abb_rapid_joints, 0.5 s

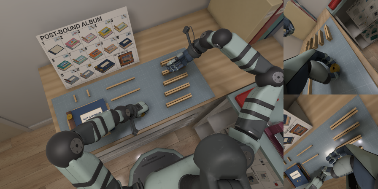R joints 122 52 76 89 69 -44 45, 508 -173 188, -2 96 -28, 16 -27 -95, 17, tips 13 24 104, 17 54 105, 3 54 105, -11 55 102. L joints 139 15 32 126 -1 -3 -61, 390 9 32, -1 0 -100, -29 96 0, 18, tips 12 -24 104, 20 -56 105, 5 -54 105, -9 -35 49. Torso joints 637. Base. Camera 154 119 952, 33 -15 -93, -40 -92 1
T_ROB_R: MoveAbsJ [122.0,51.9,76.0,89.4,68.9,-43.7,44.9], vmax, fine, tool0;
T_ROB_R: g_MoveTo 17.4;
T_ROB_R: Set_thumb [12.8,24.0,104.1];
T_ROB_R: Set_index [17.4,54.0,105.5];
T_ROB_R: Set_middle [3.2,54.1,105.4];
T_ROB_R: Set_ring [-10.7,54.9,101.7];
T_ROB_L: MoveAbsJ [139.1,15.4,31.9,125.7,-0.9,-3.0,-61.2], vmax, fine, tool0;
T_ROB_L: g_MoveTo 18.2;
T_ROB_L: Set_thumb [12.4,-24.1,103.9];
T_ROB_L: Set_index [19.8,-55.7,105.1];
T_ROB_L: Set_middle [5.2,-54.1,104.7];
T_ROB_L: Set_ring [-8.7,-34.7,49.1];
Set_torso [637.4];
Set_base [0.0,0.0,0.0];

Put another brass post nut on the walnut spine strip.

T_ROB_R: MoveAbsJ [122.1,51.9,76.0,89.4,68.9,-43.7,44.9], vmax, fine, tool0;
T_ROB_R: Set_thumb [13.0,24.1,104.2];
T_ROB_R: Set_index [18.1,54.8,105.2];
T_ROB_R: Set_middle [3.2,53.7,105.4];
T_ROB_R: Set_ring [-10.8,55.0,101.7];
T_ROB_L: MoveAbsJ [149.0,18.8,32.3,129.0,2.5,-6.1,-52.1], vmax, fine, tool0;
T_ROB_L: g_MoveTo 3.0;
T_ROB_L: Set_thumb [13.7,-38.3,99.5];
T_ROB_L: Set_index [18.9,-47.6,102.8];
T_ROB_L: Set_middle [5.1,-46.9,101.9];
T_ROB_L: Set_ring [-8.7,-35.2,48.0];
